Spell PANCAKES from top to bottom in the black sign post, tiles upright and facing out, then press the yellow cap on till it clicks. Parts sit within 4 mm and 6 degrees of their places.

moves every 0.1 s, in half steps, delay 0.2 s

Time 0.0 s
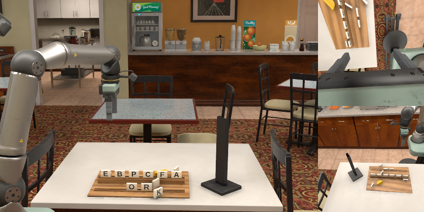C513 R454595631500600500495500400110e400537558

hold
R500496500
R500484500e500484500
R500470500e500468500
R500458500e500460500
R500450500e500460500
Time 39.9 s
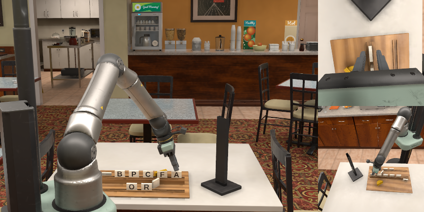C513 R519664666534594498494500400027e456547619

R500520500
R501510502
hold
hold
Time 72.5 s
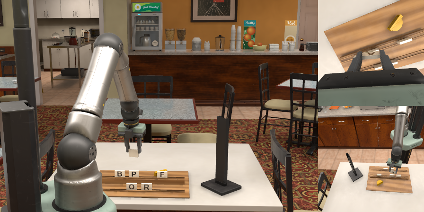C513 R477643674505599516594500467043e459526598

R591442486500516500500
R590444487500516500500
R591444489499518498500
R591442489499518498500
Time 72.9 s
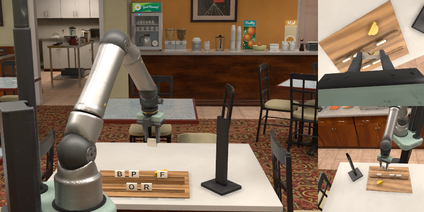C513 R498630671507599515589501454043e464523591

R591442486500518500500
R591444486500518500500
R592444488500518500500
R592444488502518499500
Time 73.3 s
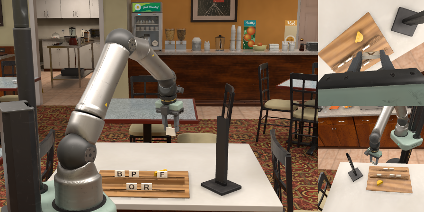C513 R518617667509599514582500442043e469523588

R591444486502518499500
R591444486500518500500
R591444486500518500500
R591450486500518500500
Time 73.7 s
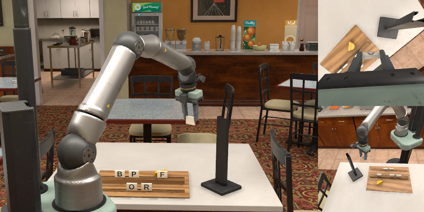C513 R539604664511599513573501431043e476526588

R588458488499516498500
R584476488499514498500
R575490489500514500500
R558500492500510500500
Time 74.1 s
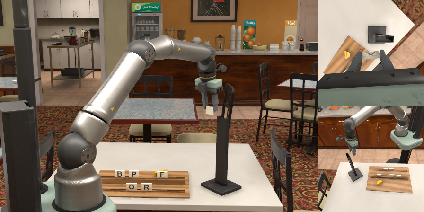C513 R558595661513599511564500423043e486535591

R537504497502506499500
R518502499
hold
hold
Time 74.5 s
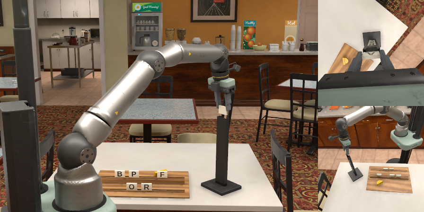C513 R567595660514598511559501419043e492541593

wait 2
R500504500
R497508499498498501500
R497514499
R498520501497498499500
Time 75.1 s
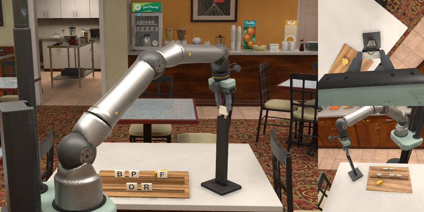C513 R567596660513599510560500420043e492541593

R498522501499498498500
R499520498
R501512497
R500510500
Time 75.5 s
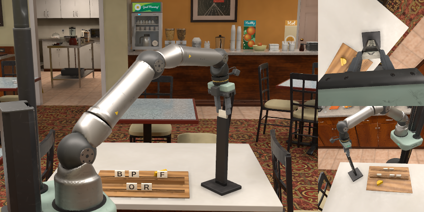C513 R567601660514599510561499420043e492541593

hold
hold
hold
R500500500501500502515
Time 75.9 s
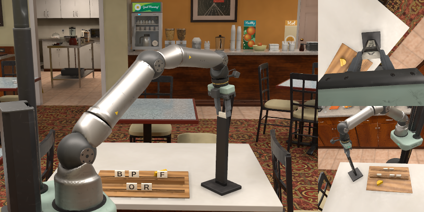C513 R567602660514599510561499420043e492541593

hold
hold
hold
hold
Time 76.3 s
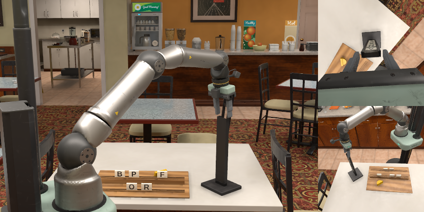C513 R567602660513599510561500420058e492541593

hold
R491496501499500498486
R478490501499500498469
R454488504500504500500
R433492504502510499500
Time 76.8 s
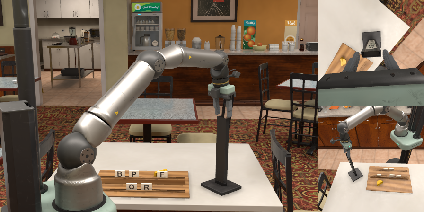C513 R565601660514599510561499420040e490539593

R419512508501514497500
R413532509500516496500
R413550509501518495500
R413556506501518495500
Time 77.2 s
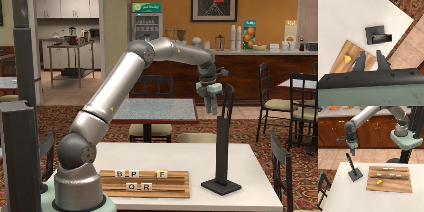C513 R550602662516598509554499416027e478529591

R415558505500518496500
R414560508501518497500
R414560508502518496500
R416558507501520495500
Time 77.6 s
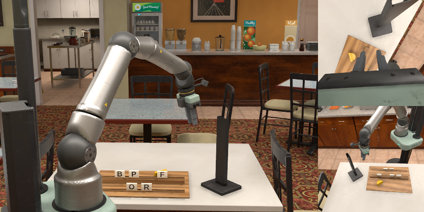C513 R531615663521597507541498409027e466524592

R413560506501520495500
R413560506501518495500
R416558507500518496500
R414560508501518497500
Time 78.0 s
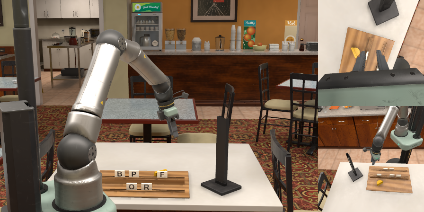C513 R511628665526596506527498404027e455524597

R414560508502518496500
R415558505501518495500
R413558506501518495500
R416560507501518495500
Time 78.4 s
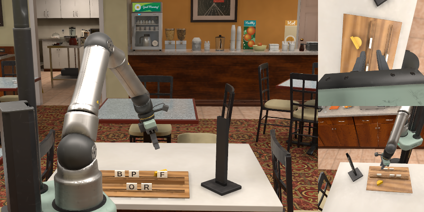C513 R492642667530595503513499401027e443528604

R429560504502518496500
R442560504501516497500
R467546503501512497500
R485530502501506497500
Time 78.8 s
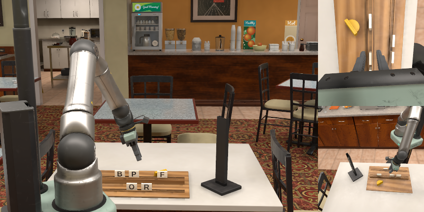C513 R475655668533594499499499400027e431536612

R496514500500502500500
hold
hold
hold
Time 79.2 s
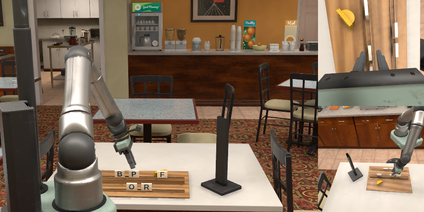C513 R472661669534594498495499400027e429539614

R500508500
R501518502
R500528504502500499500
R500534504
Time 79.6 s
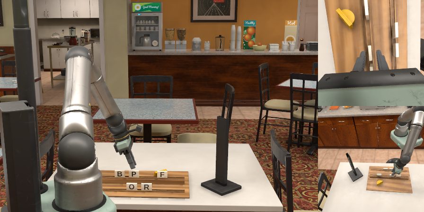C513 R472662669534594498495499400027e429540615

R501528502
R501518502501500502500
R500510500
hold
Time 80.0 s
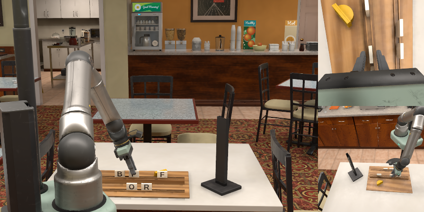C513 R472669669534594498495500400027e428544618

hold
R500498500500500500473
hold
R500500500
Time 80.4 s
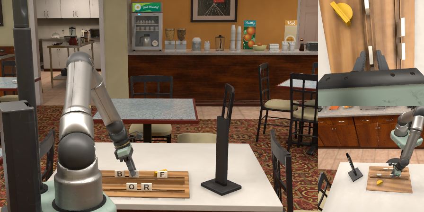C513 R472669669534594499495500400025e429544618

hold
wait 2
R500490500
R500476500
R506460499500496500500
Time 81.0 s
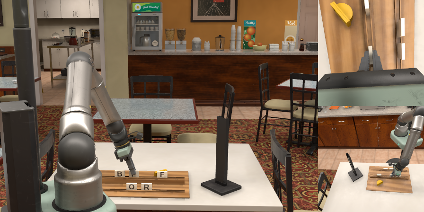C513 R472669669534594498495500400008e429543618

R515450498500490500500
R530448499500480500500
R543452498500472500500
R552456498500466500500
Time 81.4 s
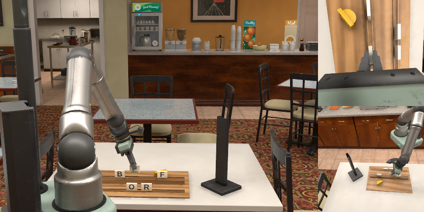C513 R475659669534594501501501400008e432536612

R554456497500464500500
R552458498500462500500
R554458497500462500500
R554458497500464500500
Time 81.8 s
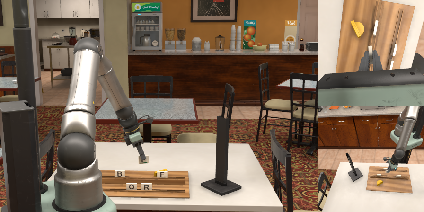C513 R486649668533594510527501404008e442528604

R554458497500462500500
R554458497500462500500
R554456497500464500500
R552456498500462500500
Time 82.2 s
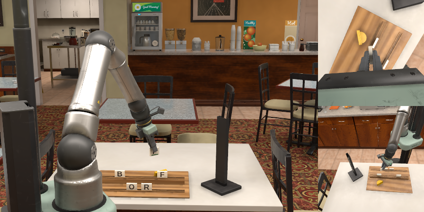C513 R498640668529594519554500416008e455523595

R552458498500462500500
R553458495500462500500
R551458496500462500500
R551458496500462500500
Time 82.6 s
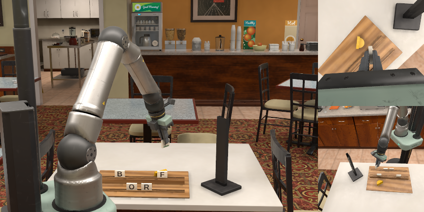C513 R511629667521594527578500438008e467520585

R552458498500462500500
R553458495500462500500
R553458495500462500500
R551458496500462500500
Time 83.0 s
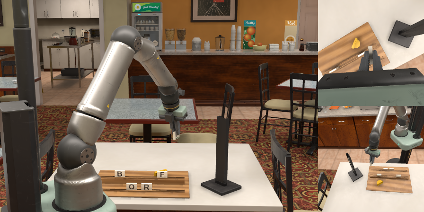C513 R521621666514594531591500460008e477521577

R550458494500462500500
R552458493500464500500
R553458495500464500500
R551460496500462500500
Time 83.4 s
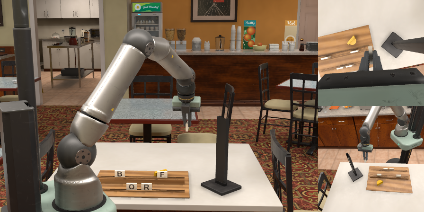C513 R534610664503594534600500491008e487524572

R550460494500462500500
R552458493501462502500
R552458493500462500500
R554466494500464500500
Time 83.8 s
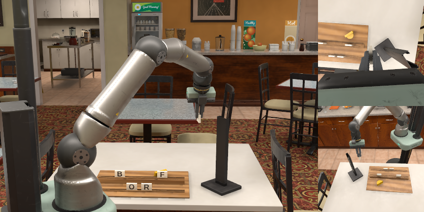C513 R544602663494594533599500517008e497531571

R554474494500464500500
R559488494500464500500
R559498494500466500500
R547504493500472500500
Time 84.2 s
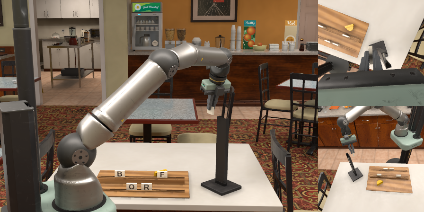C513 R556594661485594530590500545008e506544577

R530504496500482500500
R513502499499492498500
hold
hold
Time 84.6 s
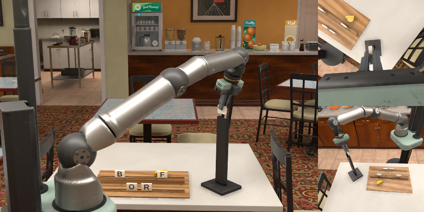C513 R565595660479594527580500560008e511557585

R500500500
hold
R500504500
R502508499
R503516501500502500500
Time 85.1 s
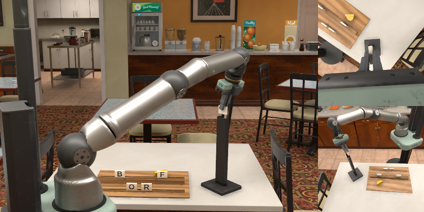C513 R565595660480594527580500560008e511557585

R503522501
R502522499
R500520500
R500516500
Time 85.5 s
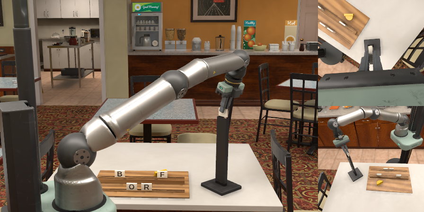C513 R566599660480594527580500560008e512556583

R500510500
hold
hold
hold
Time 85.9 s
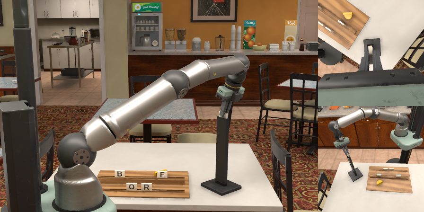C513 R566602660480594527580500560008e512556582

R500500500501502502519
hold
R500500500500500500500
hold
hold
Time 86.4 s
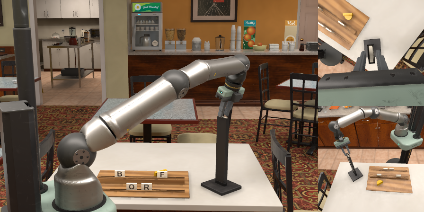C513 R566602660479594528581501559027e512556582

hold
R493496504500500500522
R480492509500500500540
R459490517503500501540
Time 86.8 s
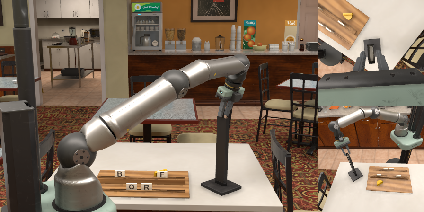C513 R565602660479594527581500559032e512556582

R440494523503500501517
R432516526504502502500
R429542530505502504500
R434562527506502503500
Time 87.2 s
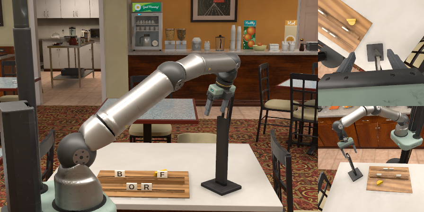C513 R553602665479593529581500559080e508546578

R434572527507502505500
R438576525507502505500
R440578523505502504500
R436578526505502504500
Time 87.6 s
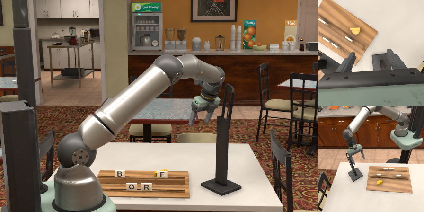C513 R539617671476591534582500557080e506543576

R437578527506502503500
R438578525507502505500
R436576526507502505500
R436576526506502503500
